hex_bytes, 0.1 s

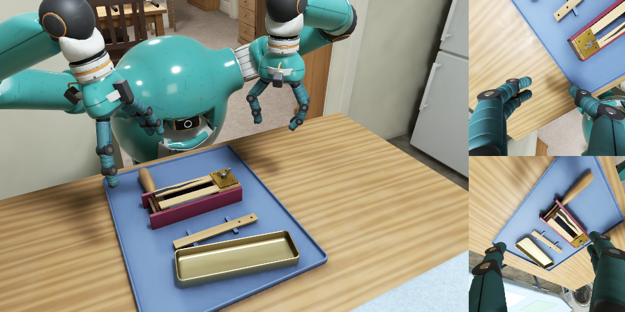R -182 343 528, 23 97 2, 29 -9 95, 126, tips 0 -75 146, 12 74 147, -12 74 147. L 89 359 672, 0 100 0, -97 0 25, 59, tips 0 44 146, 12 -32 147, -12 -32 147. Base. Camera 531, -1 56 83, 100 1 0

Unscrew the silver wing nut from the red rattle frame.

7F18258557C67CB72B00080080080080080080080080080086E86280D8037FB8E4AE58007D180080082B80180082B801800800800
